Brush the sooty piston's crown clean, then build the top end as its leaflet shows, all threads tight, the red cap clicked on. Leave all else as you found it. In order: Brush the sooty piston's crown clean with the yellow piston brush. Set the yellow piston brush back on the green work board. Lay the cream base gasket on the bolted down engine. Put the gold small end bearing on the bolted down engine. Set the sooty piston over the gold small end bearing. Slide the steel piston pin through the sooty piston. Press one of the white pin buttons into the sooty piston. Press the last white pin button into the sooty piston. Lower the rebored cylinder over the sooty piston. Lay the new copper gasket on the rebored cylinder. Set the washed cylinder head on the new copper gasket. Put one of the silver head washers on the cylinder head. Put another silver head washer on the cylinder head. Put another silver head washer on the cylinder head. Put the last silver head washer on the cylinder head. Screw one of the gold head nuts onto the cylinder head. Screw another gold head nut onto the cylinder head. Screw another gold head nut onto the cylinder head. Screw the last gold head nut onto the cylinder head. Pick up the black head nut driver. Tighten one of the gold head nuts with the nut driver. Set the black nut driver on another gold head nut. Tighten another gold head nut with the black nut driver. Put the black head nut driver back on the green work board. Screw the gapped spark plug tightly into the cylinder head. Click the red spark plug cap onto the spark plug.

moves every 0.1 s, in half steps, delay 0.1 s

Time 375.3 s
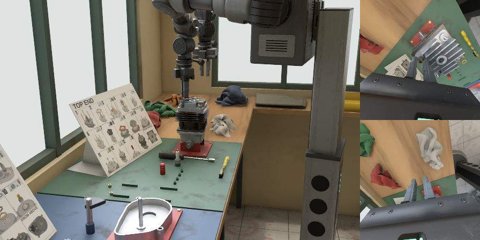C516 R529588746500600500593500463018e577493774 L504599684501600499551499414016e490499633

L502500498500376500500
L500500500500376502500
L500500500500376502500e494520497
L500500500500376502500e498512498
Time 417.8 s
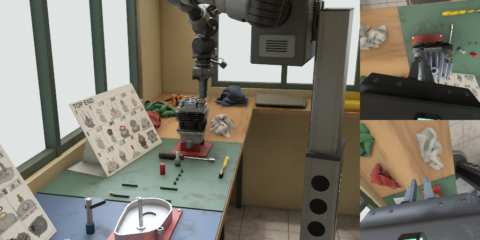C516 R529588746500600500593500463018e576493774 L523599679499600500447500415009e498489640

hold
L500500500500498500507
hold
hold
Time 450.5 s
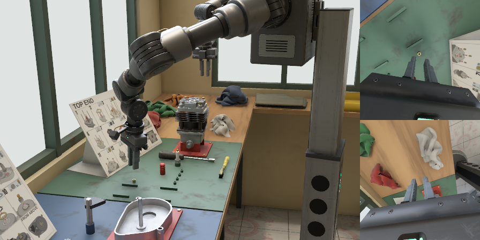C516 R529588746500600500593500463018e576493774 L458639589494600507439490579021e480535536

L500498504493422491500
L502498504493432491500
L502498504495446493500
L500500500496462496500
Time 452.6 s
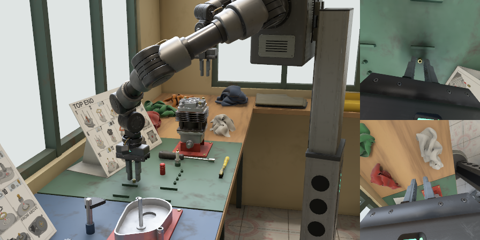C516 R529588746500600500593500463018e577493774 L458652590500600500408500540021e480545547

L500500500500500500487
hold
hold
hold
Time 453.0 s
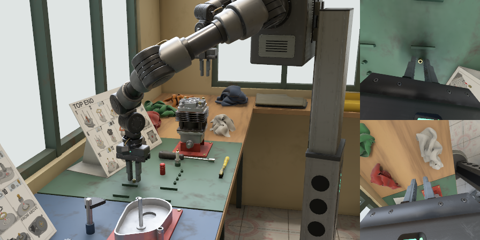C516 R529588746500600500593500463018e577493774 L458653590500600500408500540017e480545548

hold
hold
L500490500
L502480502500498500500
L508468515500494500500
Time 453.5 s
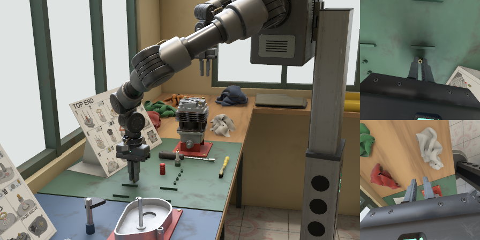C516 R529588746500600500593500463018e577493774 L458652590500600500408500540009e480545547

L518458532500488500500e489480505
L532448556500480500500e486480516
L540440571500474500500
L549436582500470500500
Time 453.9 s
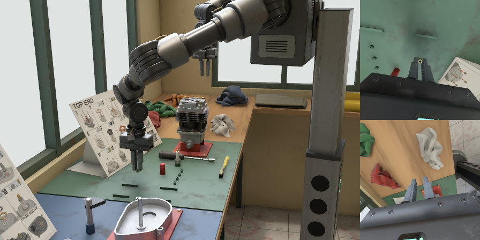C516 R529588746500600500593500463018e577493774 L462643597500600500405500531009e479541548

L549432584500468500500
L550432586500466498500e479476562
L548432586500466498500e471452575
L549432584498468498500e470438587
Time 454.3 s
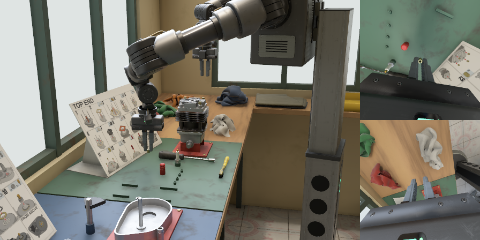C516 R529588746500600500593500463018e577493774 L471631613500600501401499510009e476539556

L550432586500468500500e473428595
L550432586500466500500e478418602
L550430586500466500500e486422603
L551430584500466498500e495428598
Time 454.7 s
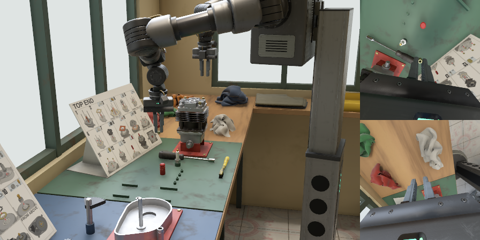C516 R529588747500600500593500463018e576493774 L480618629499600500401499489009e470526573

L551430584500466498500e503430597
L551432584500466498500e510426600
Re500500500 L550432586500468500500e519432599
L551434584500468500500e522444591
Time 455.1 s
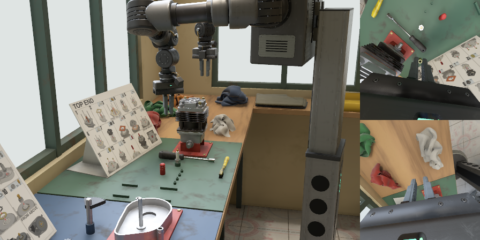C516 R529588746500600500593500463018e576493774 L489605645500600500405500467009e470512591

L549438582500468500500e530442588
L542450573500472498500e529448576
L535464561500478498500
L523474543500484498500
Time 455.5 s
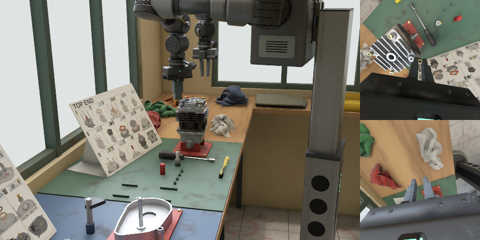C516 R529588747500600500593500463018e577493774 L498594660500600500414500450009e475501608

L515484526500488500500
L507492513
hold
hold
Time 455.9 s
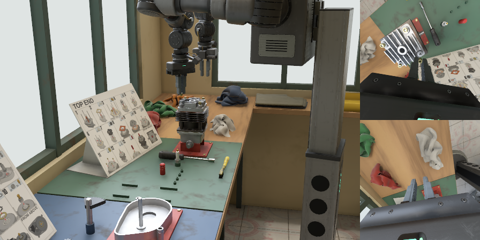C516 R529588746500600500593500463018e576493774 L500591665500600500417500444009e478499614

hold
L500506498
L500514496
L500522496
L500526496
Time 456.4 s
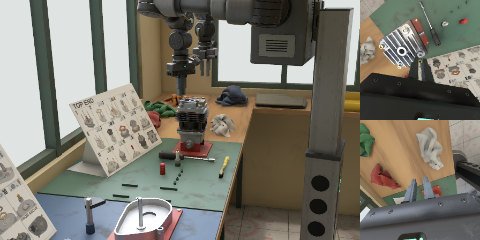C516 R529588746500600500593500463018e576493774 L500593665500600500417500444009e478500614

L500524498
L500518498
L500508500
hold
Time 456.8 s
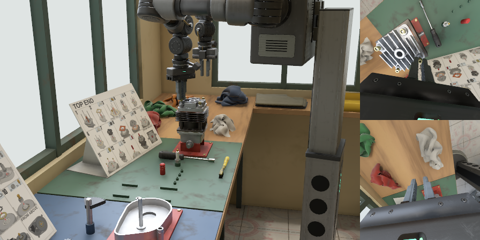C516 R529588746500600500593500463018e576493774 L500597664500600500417500444009e478503614

L500500500
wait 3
L500502500
L500504500
L500506500
L500506500
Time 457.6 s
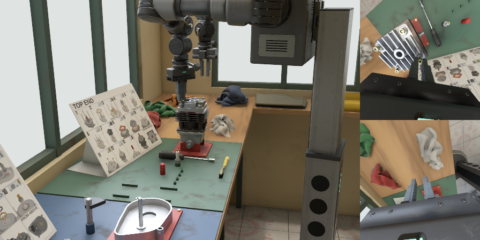C516 R529588746500600500593500463018e576493774 L500598664500600500417500444009e478504614

L500508500
L500508500
hold
L500500500
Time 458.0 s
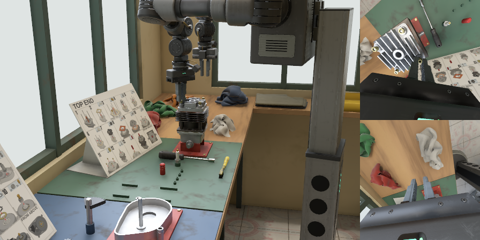C516 R529588746500600500593500463018e576493774 L500599665500600500417500444009e478504614

hold
hold
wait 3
L500500498500544500500
L500500500500588500500
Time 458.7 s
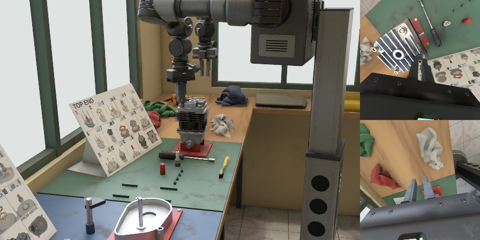C516 R529588746500600500593500463018e576493774 L500599665500600500417500444009e478504614

L500500500500618500500
L500500498500622500500e503470506
L500500498500620500500
L500500498500616500500
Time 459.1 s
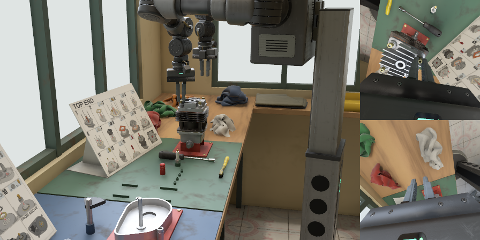C516 R529588746500600500593500463018e576492774 L500599665500600500401500515009e479500616

L500500500500590500500
L500500500500564500500
L500500500500546500500
L500500500500542500500
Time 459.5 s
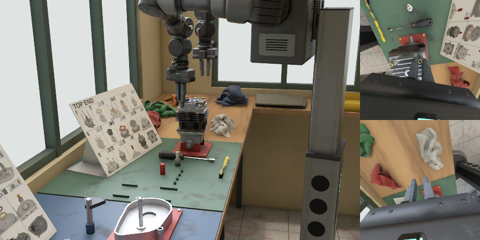C516 R529588747500600500593500463018e576493774 L500599665501600500421500562009e479498616

L500500500500540502500e505488507
L498500500500544502500
L498500500500568500500
L498500500500596500500e509474509
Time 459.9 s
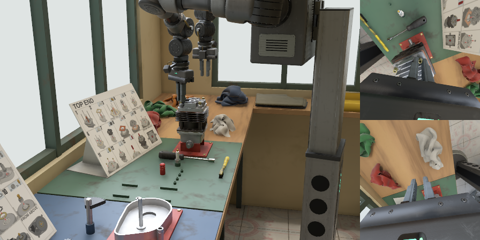C516 R529588746500600500593500463018e576493774 L500599664500600500441500581009e480496617

L498500500500616500500
L498500500502616502500
L498500500500592502500
L498500500500564500500
